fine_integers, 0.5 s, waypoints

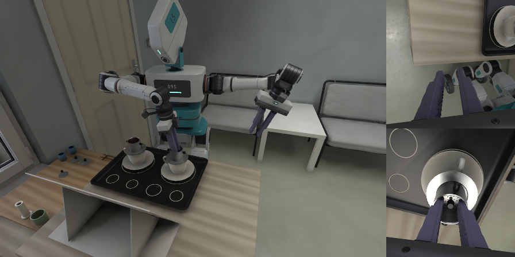R 458 89 913, 0 17 -98, -100 1 0, 26. L 401 427 1004, 0 -34 -94, 0 -94 34, 24. Base. Camera 1139 301 1438, -85 -16 -50, -17 98 -3
45818,8898,91259,-21191,21393,1835,2551,40073,42690,100418,27966,-3,-52,2389,0,0,0

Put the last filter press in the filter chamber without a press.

45835,8804,93720,-21194,21390,1830,1666,40069,42689,100407,27966,-4,-52,2389,-8,0,2
